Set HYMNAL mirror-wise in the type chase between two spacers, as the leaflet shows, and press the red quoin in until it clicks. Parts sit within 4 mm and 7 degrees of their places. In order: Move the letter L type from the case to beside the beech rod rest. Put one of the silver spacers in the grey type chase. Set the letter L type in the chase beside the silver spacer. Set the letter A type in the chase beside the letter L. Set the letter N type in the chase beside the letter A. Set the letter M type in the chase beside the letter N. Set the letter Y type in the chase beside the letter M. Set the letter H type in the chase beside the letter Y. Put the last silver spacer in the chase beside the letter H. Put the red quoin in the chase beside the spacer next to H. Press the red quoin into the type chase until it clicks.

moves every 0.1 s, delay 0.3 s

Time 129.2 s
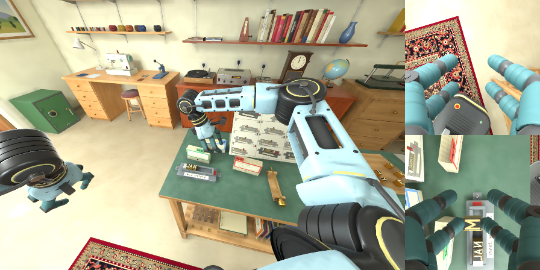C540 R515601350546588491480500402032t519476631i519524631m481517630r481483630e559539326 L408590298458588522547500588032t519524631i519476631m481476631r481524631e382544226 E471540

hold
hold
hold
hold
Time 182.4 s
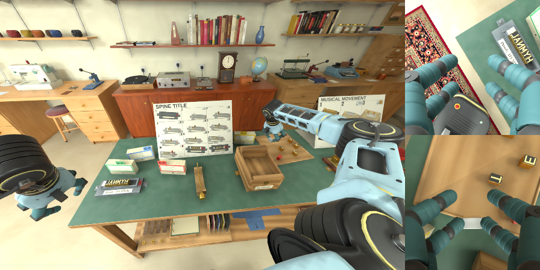C539 R595616394539588526555500417032t519476631i519524631m481517631r481482630e600556308 L405590296458588521545500589032t519524631i519476631m481476631r481524631e383545223 E470539

R419469485500467500500
R419469485499466500500
R419469484499466500500
R419468484499466501500e481483516
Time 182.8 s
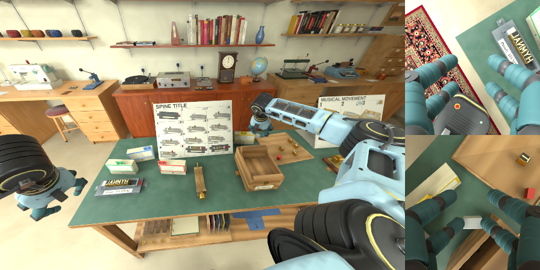C539 R570605390528588538581500441032t519476631i519524631m481517631r481482630e600555308 L406590296458588521545500589032t519524631i519476631m481476631r481524631e383545223 E470539

R419468484499467501500
R419468484500467501500
R418469483500466500500
R418473481500466500500
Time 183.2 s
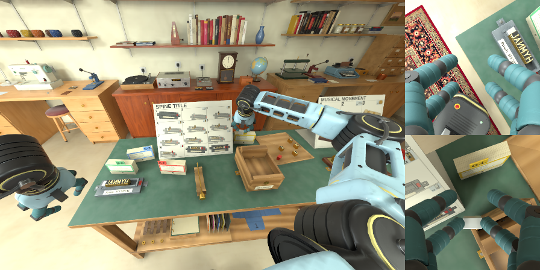C539 R544595386513588545597499474032t519476631i519524631m481517631r481482630e595550313 L406590296458588521545500589032t519524631i519476631m481476631r481524631e383545223 E470539

R419481479499466500500
R421495475499466501500e466486517
R422508472499466501500
R424521468500466501500
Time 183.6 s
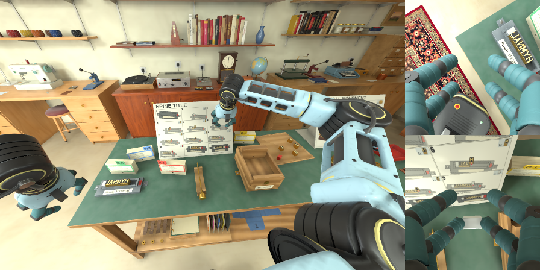C539 R519585381497588547599498510032t519476631i519524631m481517631r481482630e586544319 L406590296458588521545500589032t519524631i519476631m481476631r481524631e383545223 E470539

R424528465500466501500
R425533464500466501500
R425534463499466501500e457505514
R426534463499466502500
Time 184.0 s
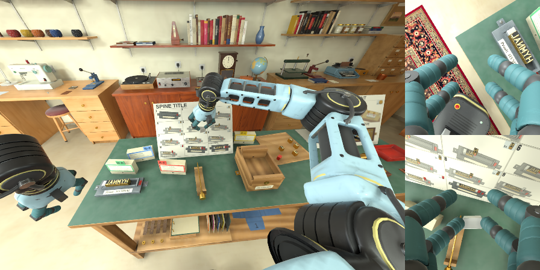C539 R494587373480589542589498545032t519476631i519524631m481517631r481482630e575543324 L406590296458588521545500589032t519524631i519476631m481476631r481524631e383545223 E470539

R426534463499466501500
R426534463499466502500
R426534462499467501500
R427534462500467502500
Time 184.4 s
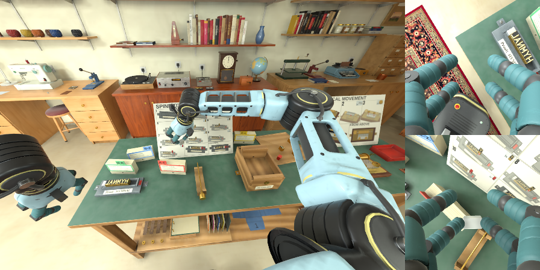C539 R470597362467589532567499574032t519476631i519524631m481517631r481482630e561545328 L406590296458588521545500589032t519524631i519476631m481476631r481524631e383545223 E470539

R427534462500467501500
R428535462500466502500
R429534463500467502500
R438536467500471502500
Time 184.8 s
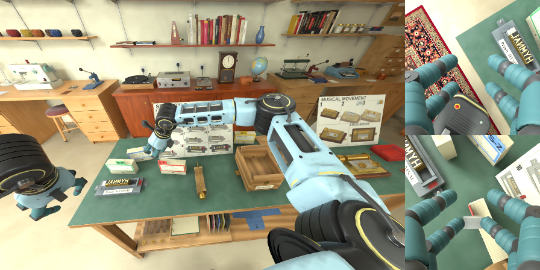C539 R446608350458589517536499593032t519476631i519524631m481517631r481482630e542551330 L406590296458588521545500589032t519524631i519476631m481476631r481524631e383545223 E470539

R449535472500476502500
R466532480500484501500
R481525488500491501500
R493517494
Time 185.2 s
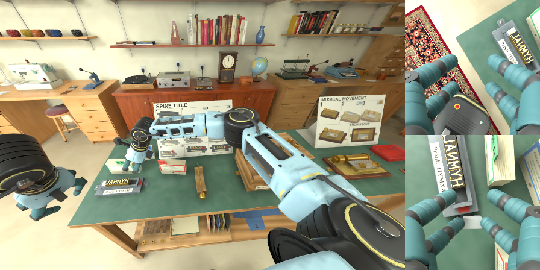C539 R424619339455589501502500600032t519476631i519524631m481517631r481482630e522561324 L406590296458588521545500589032t519524631i519476631m481476631r481524631e384545223 E470539

hold
hold
R501501499501500501500
hold
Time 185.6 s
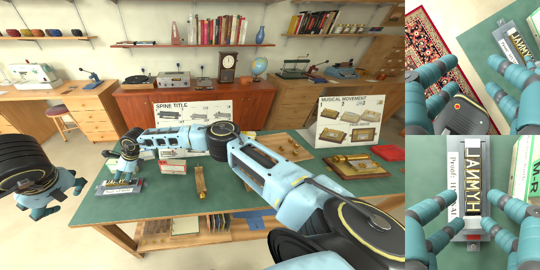C539 R418626336454589495491501600032t519476631i519524631m481517631r481482630e517565321 L406590296458588521545500589032t519524631i519476631m481476631r481524631e384545223 E470539

hold
hold
R501504500
R501507501499500500500
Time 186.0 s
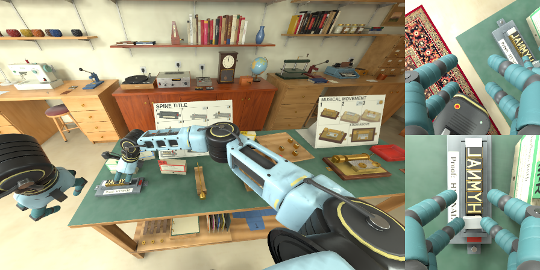C539 R417627335454589496491500600032t519476631i519524631m481517631r481482630e517565321 L406590296458588521545500589032t519524631i519476631m481476631r481524631e384545223 E470539

R501512501
R501514501
R500514500
R500511500
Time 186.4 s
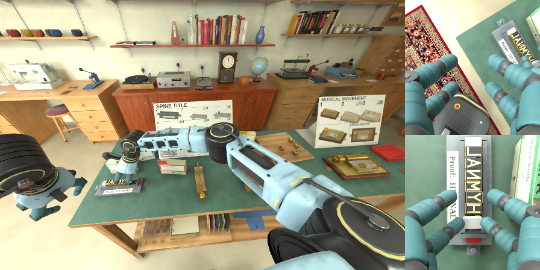C539 R417628336454589495491500600032t519476631i519524631m481517631r481482630e516566321 L406590296458588521545500589032t519524631i519476631m481476631r481524631e384545223 E470539

R499507499
R499504499
hold
hold
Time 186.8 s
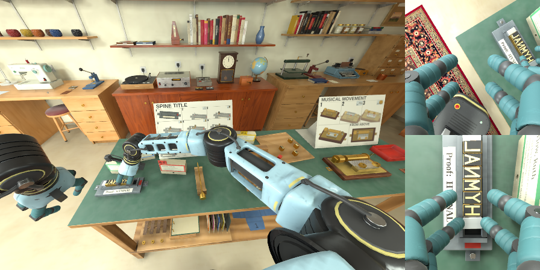C539 R417632336454589495491501600032t519476631i519524631m481517631r481482630e515568320 L406590296458588521545500589032t519524631i519476631m481476631r481524631e384545223 E470539

R501501499
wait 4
R502501499
hold
R502501500
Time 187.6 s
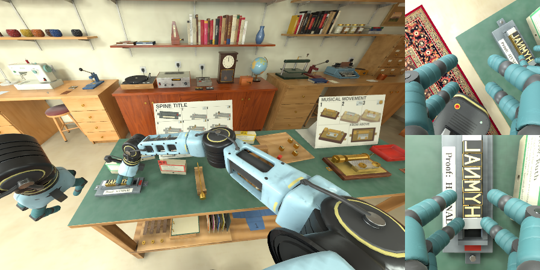C539 R417633336454589495491501600032t519476631i519524631m481517631r481482630e515569319 L406590296458588521545500589032t519524631i519476631m481476631r481524631e384545223 E470539

hold
hold
hold
Rm500507500r500493500
Rm500509500r500491500
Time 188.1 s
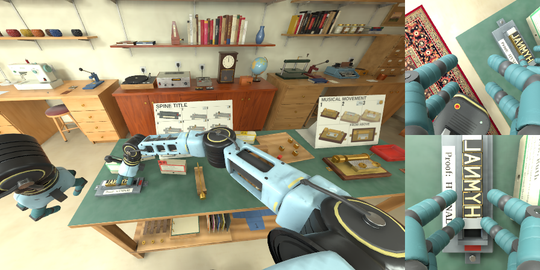C539 R417633336454589495491501600032t519476631i519524631m481517631r481482630e515569320 L406590296458588521545500589032t519524631i519476631m481476631r481524631e384545223 E470539

Rm500508499r500492499
Rm500506500r500494500
Rm500500501r500500501
Rm500498501r500503501
hold
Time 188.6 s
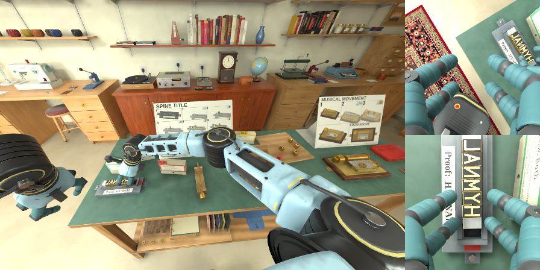C539 R417633336454589495491501600032t519476631i519524631m481525630r481475630e515569320 L406590296458588521545500589032t519524631i519476631m481476631r481524631e384545223 E470539

Rm500498500
Rr500501501
hold
hold
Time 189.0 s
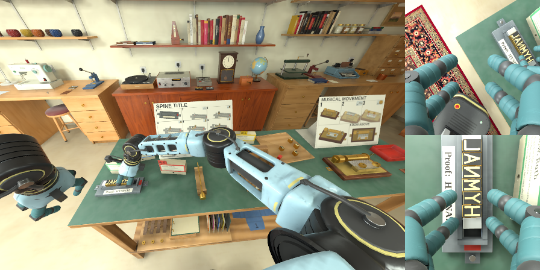C539 R417633336454589495491501600032t519476631i519524631m481523631r481477630e515569320 L406590296458588521545500589032t519524631i519476631m481476631r481524631e384545223 E470539

R502493499m500501500r500499500
R503485499501501500500
R510471501501502500500
R520460503500503500500e522473516
R536452507500505500500
R551448511499507500500
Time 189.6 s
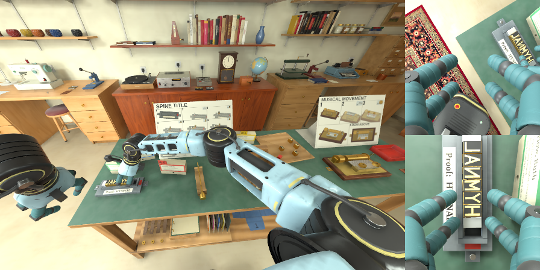C539 R417630336454589496491500600032t519476631i519524631m481524631r481476631e517566321 L406590296458588521545500589032t519524631i519476631m481476631r481524631e384545223 E470539

R563447513499509500500
R569449514499510500500
R571452514499510500500
R573456515499510499500
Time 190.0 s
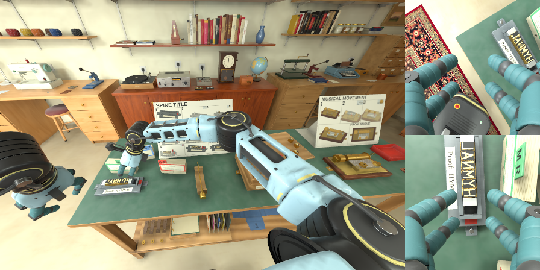C539 R428614339453588499497499600032t519476631i519524631m481524631r481476631e532555328 L406589296458588521545500589032t519524631i519476631m481476631r481524631e384544223 E470539

R576466516499511499500
R579476517499511499500e572490491
R583488517499512499500e573496485
R585494517499512499500
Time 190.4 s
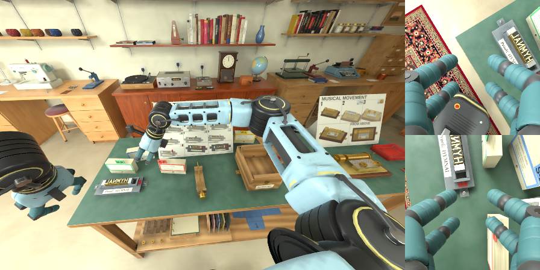C539 R450598344453588504509500600032t519476631i519524631m481524631r481476631e555548330 L406589296458588521545500589032t519524631i519476631m481476631r481524631e383544223 E470539

R587499517499513499500 L501501499
R587500518500513499500
R587501518500513499500
R587501518500512499500
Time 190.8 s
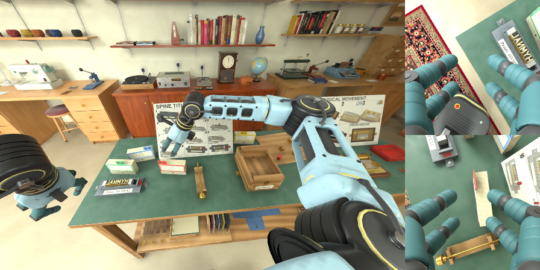C539 R476595349454588510522500598032t519476631i519524631m481524631r481476631e579549323 L406590296458588521545500589032t519524631i519476631m481476631r481524631e383545223 E470539

R587501518499513499500
R587500518499513499500
R587500518499513499500
R587500518500513499500
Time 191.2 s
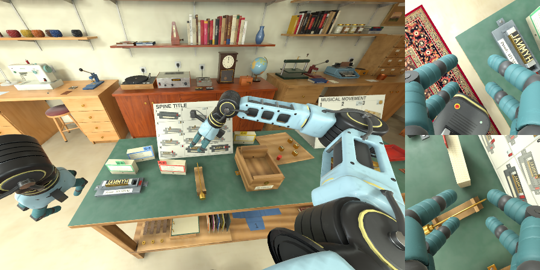C539 R504595356455588517535500594032t519476631i519524631m481524631r481476631e599554310 L406590296458588521545500589032t519524631i519476631m481476631r481524631e383545223 E470539

R588500518500513499500e525514458
R587501518500513499500e519514462
R587502518500513499500e515513467
R586504517500513499500e511510472
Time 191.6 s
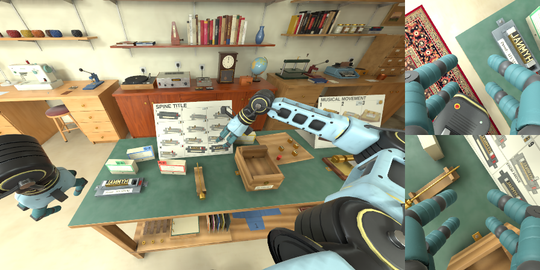C539 R531595362458588523548500588032t519476631i519524631m481524631r481476631e610558295 L406590296458588521545500589032t519524631i519476631m481476631r481524631e383545223 E470539

R584513516500512499500e508508477
R581522515500512499500e506507481
R577534515500512499500e504506486
R574543515500512499500
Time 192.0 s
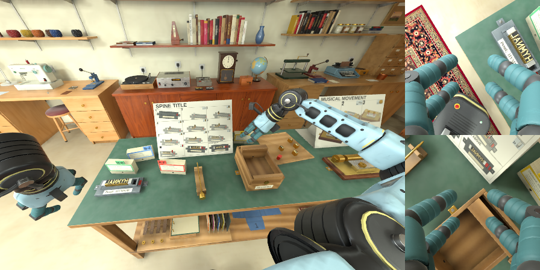C539 R559595368462588528560501580032t519476631i519524631m481524631r481476631e614562284 L406589296458588521545500589032t519524631i519476631m481476631r481524631e383545223 E470539

R573549514500511499500
R571551513500511499500
R563550511501509499500
R553548509501508498500
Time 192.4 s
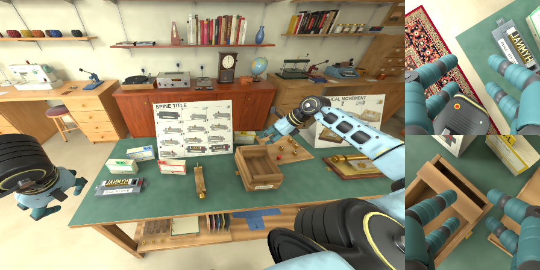C539 R583605373465588532569501572032t519476631i519524631m481524631r481476631e615563280 L406590296458588521545500589032t519524631i519476631m481476631r481524631e383545223 E470539

R536540506501506498500e497504508
R521530503
R510517500
R504508499
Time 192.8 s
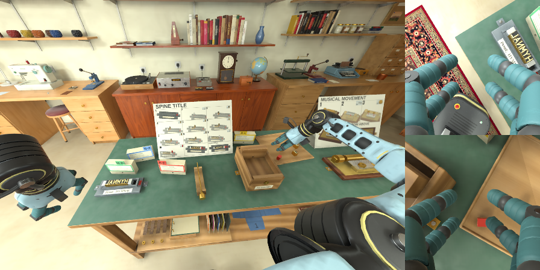C539 R602621377468588535576502565032t519476631i519524631m481524631r481476631e615564282 L405590296458588521545500589032t519524631i519476631m481476631r481524631e383545223 E470539

hold
hold
hold
hold
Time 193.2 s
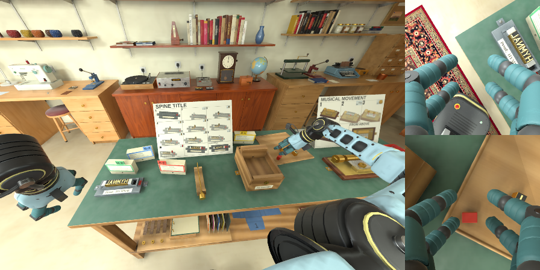C539 R606627378470588536577500563032t519476631i519524631m481524631r481476631e614564283 L405590296458588521545500589032t519524631i519476631m481476631r481524631e383545223 E470539

hold
R499500499
hold
R498500499
R499500499
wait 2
R498508498
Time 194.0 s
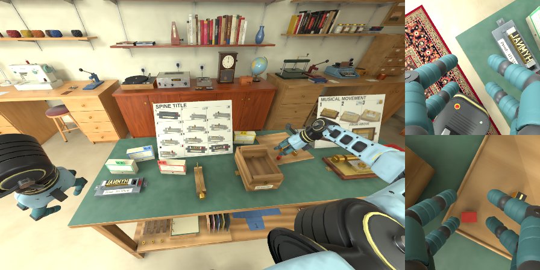C539 R606627378470588536577500563032t519476631i519524631m481524631r481476631e614564283 L405590296458588521545500589032t519524631i519476631m481476631r481524631e383545223 E470539

R496517498
R496523498
R497522498
R498516498
hold
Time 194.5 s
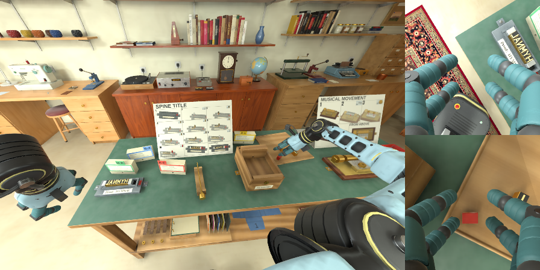C539 R605630378470588536577500563032t519476631i519524631m481524631r481476631e614564284 L405590296458588521545500589032t519524631i519476631m481476631r481524631e383545223 E470539

hold
hold
hold
Rm500493502r500508501
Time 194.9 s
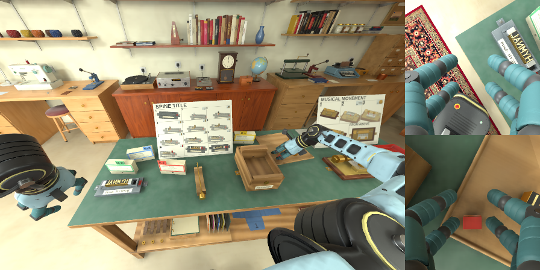C539 R605635378470588536577500563032t519476631i519524631m481524631r481476631e614564285 L405590296458588521545500589032t519524631i519476631m481476631r481524631e383545223 E470539

Rm500485496r500515496
Rm500485496r500515496
Rm500485495r500515495
Rm500485495r500515495
hold
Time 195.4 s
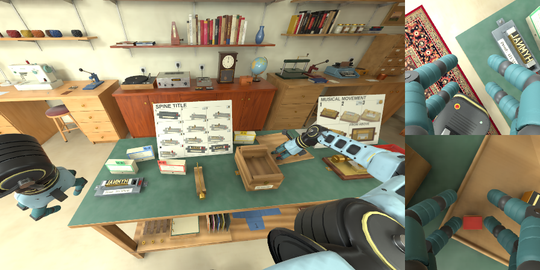C539 R605635378470588536577500563032t519476631i519524631m481518631r481482631e614564285 L405590296458588521545500589032t519524631i519476631m481476631r481524631e383545223 E470539

hold
Rm500485494
Rr500514494
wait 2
E509502
E533506
E566511
E596516
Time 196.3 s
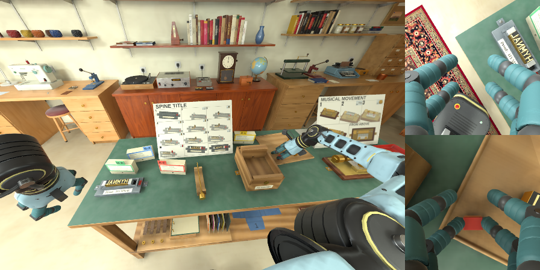C539 R605635378470588536577500563032t519476631i519524631m481518631r481483631e614564285 L405590296458588521545500589032t519524631i519476631m481476631r481524631e383545223 E470539

E612519
E607518
E583514
hold
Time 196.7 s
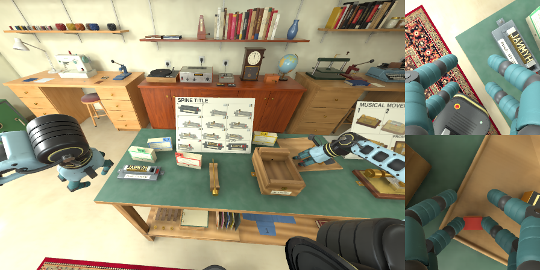C542 R640634345481588543591500541032t519476631i519524631m481518631r481483631e625564253 L427589319465588531567500574032t519524631i519476631m481476631r481524631e385544255 E485541

hold
hold
hold
hold
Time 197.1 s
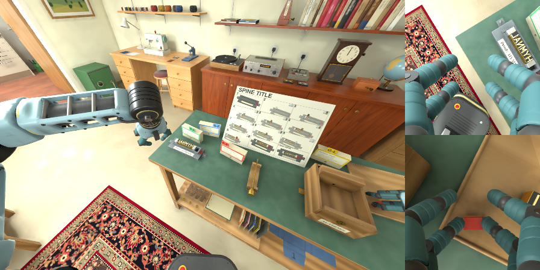C545 R671633293496588547600500508032t519476631i519524631m481518631r481483631e626562212 L461588339477588541588500548032t519524631i519476631m481476631r481524631e400543292 E504545

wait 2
R499493500
R499484500
R496468500
R492455500500499500500
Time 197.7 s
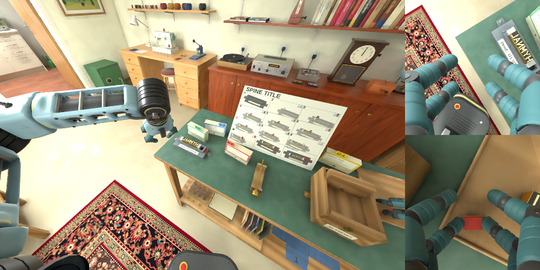C545 R672633291497588547600500507032t519476631i519524631m481518631r481483631e625562210 L462588340478588541588500547032t519524631i519476631m481476631r481524631e401542294 E505545

R479446503500497500500e495500485
R465442505500495500500e494500483
R449441508500492500500e494500484
R439441509500491500500e495501488
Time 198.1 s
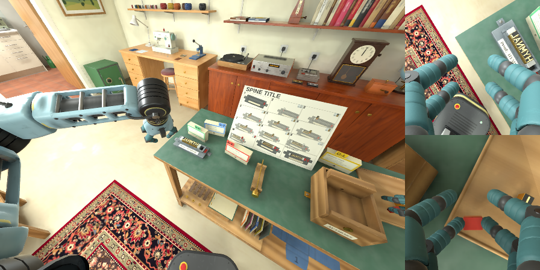C545 R670623291497588547600500507032t519476631i519524631m481518631r481483631e624561206 L462588340478588541588500547032t519524631i519476631m481476631r481524631e401543294 E505545

R433442510500490501500
R431443511500490501500
R430444511500489501500
R430447512500489501500
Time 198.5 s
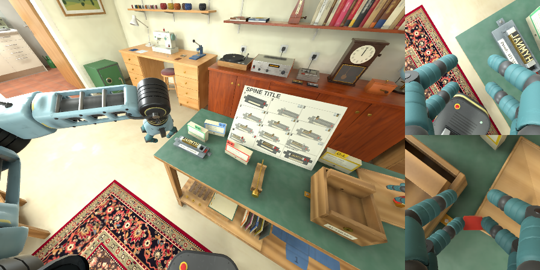C545 R655604294494588547599499515032t519476631i519524631m481518631r481483631e622562201 L462588340478588541588500547032t519524631i519476631m481476631r481524631e401542294 E505545

R428458516500488501500e508494519
R426472521500488501500e510494526
R424491528500487501500
R423506533500487501500
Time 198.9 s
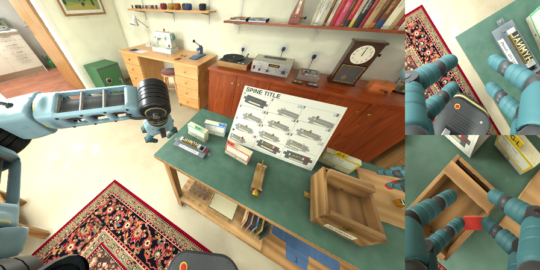C545 R633586298489588546597499525032t519476631i519524631m481518631r481483631e623560202 L462588340478588541588500547032t519524631i519476631m481476631r481524631e402543294 E505545

R421517536500487501500
R420523538500487501500
R420525538500486501500
R420525539500486501500
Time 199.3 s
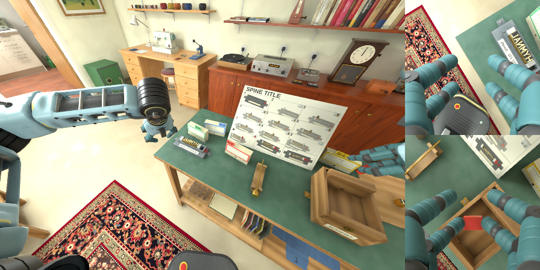C545 R610582307483588543593499538032t519476631i519524631m481518631r481483631e627557212 L462587340478588541588500547032t519524631i519476631m481476631r481524631e402542294 E505545

R420525539501486501500
R420526539501487501500e492489572
R420526538501487501500e485489575
R421525538501487501500e478490575
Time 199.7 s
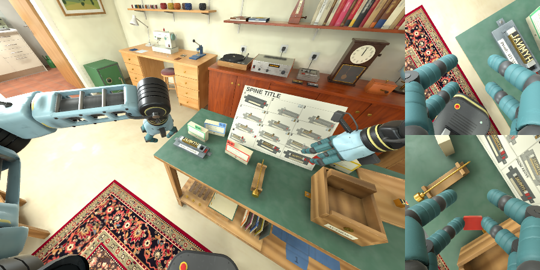C545 R585590320477589540586500551032t519476631i519524631m481518631r481483631e628553232 L462587340478588541588500547032t519524631i519476631m481476631r481524631e402542294 E505545

R421525538501486501500
R421525538501486501500
R421525538501487500500
R421525538501487500500
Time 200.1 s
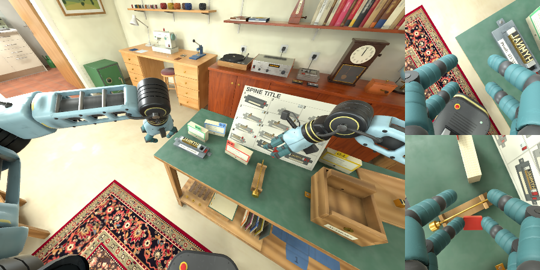C545 R560598333471589536578500563032t519476631i519524631m481518631r481483631e623550256 L462587340478588541588500547032t519524631i519476631m481476631r481524631e402542293 E505545

R420526538501487501500
R421526538502487501500
R421525538502487501500e430512549
R423525537502488500500
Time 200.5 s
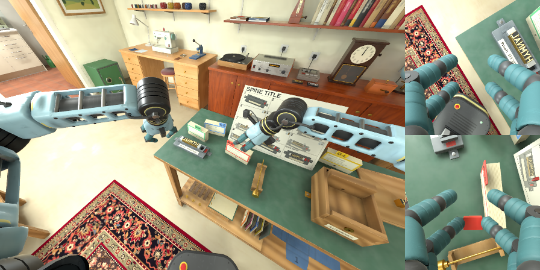C545 R536605345466589531568501573032t519476631i519524631m481518631r481483631e607552278 L462587340478588541588500547032t519524631i519476631m481476631r481524631e402542293 E505545

R431527533502489500500
R443529527502491501500
R462527517502494501500
R478523509
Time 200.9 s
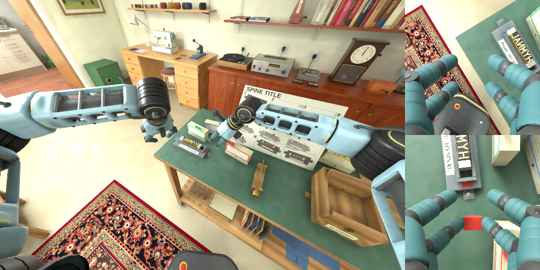C545 R511613358462589525557501582032t519476631i519524631m481518631r481483631e585557292 L462587339478588541588500547032t519524631i519476631m481476631r481524631e402542293 E505545

R491515503
R497508501501499500500
hold
R500502499
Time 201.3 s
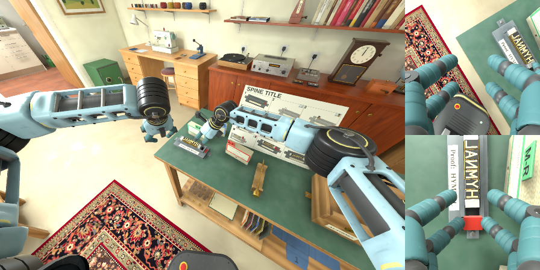C546 R499621364459588523551501586032t519476631i519524631m481518631r481483631e573562295 L462587339478588541588500547032t519524631i519476631m481476631r481524631e402542293 E505545

R500501499501500500500
hold
hold
hold
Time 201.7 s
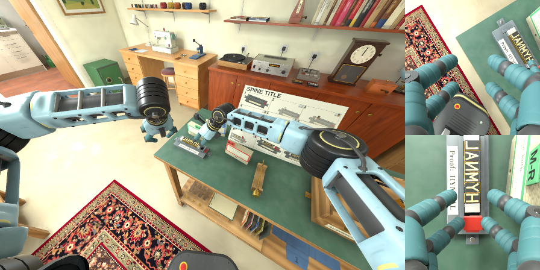C545 R498622364459588523550500586032t519476631i519524631m481518631r481483631e572562295 L462587339478588541588500547032t519524631i519476631m481476631r481524631e402542293 E505545

hold
hold
R502501499
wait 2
R501500498
hold
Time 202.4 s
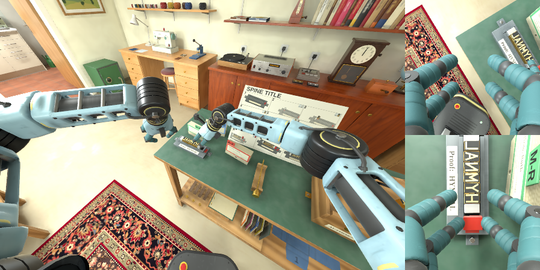C545 R499622364459588524550500586032t519476631i519524631m481518631r481483631e573562295 L462587339478588541588500547032t519524631i519476631m481476631r481524631e402542293 E505545

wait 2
R500504499
R499508498499500500500
R498512498
R498513499
